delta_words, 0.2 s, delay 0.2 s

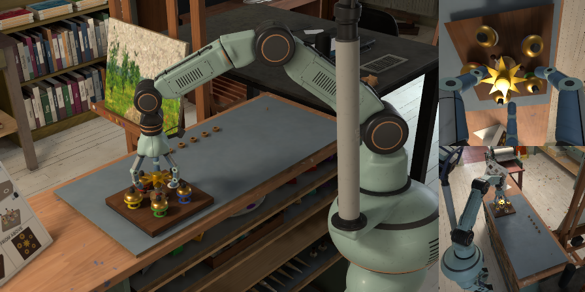R -205 864 1360, 0 100 0, 9 0 -100, 89, tips 0 -54 147, 45 26 147, -45 26 146. Base. Camera 1877, -2 49 87, 100 3 0

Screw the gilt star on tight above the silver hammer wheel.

R left 1 down 5 away 13 tipaway 0 close 22t500506499i492495500m507495500 B500500500
